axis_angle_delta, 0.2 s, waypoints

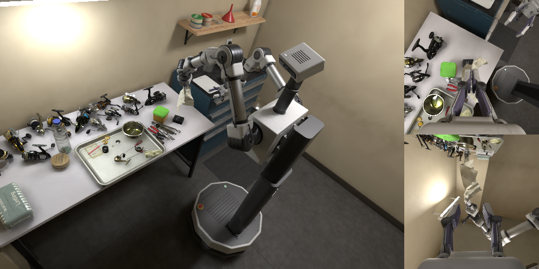R 546 -111 1014, 19 98 0, -97 18 -15, 49. L 602 113 1109, 24 -46 -86, -89 -45 -1, 1. Camera -225 1028 1940, 40 -60 -70, -69 -70 21

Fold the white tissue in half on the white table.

right position: -0.1 -0.4 -1.0; rotation: 0.22 0.64 -0.73 7.5; gripper: 4.5
left position: -0.3 -3.2 0.0; rotation: -0.23 0.50 0.83 16.8; gripper: 0.0
